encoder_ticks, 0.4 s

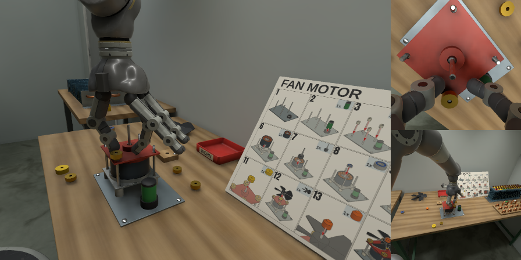R joints 64 27 18 97 -28 65 -7, 424 -435 917, 2 -4 -100, 61 -79 4, 28, tips 0 -27 176, 30 122 159, 0 25 178, -30 125 157. Torso joints 657. Camera 223 -852 1111, 66 67 -33, 73 -69 5
2780,2354,2258,3153,1730,2783,1968,28,0,-27,176,30,122,159,0,25,178,-30,125,157,657

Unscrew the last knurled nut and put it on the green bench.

2824,2371,2243,3127,1736,2794,1899,27,0,-26,176,30,126,155,0,24,178,-30,125,157,657
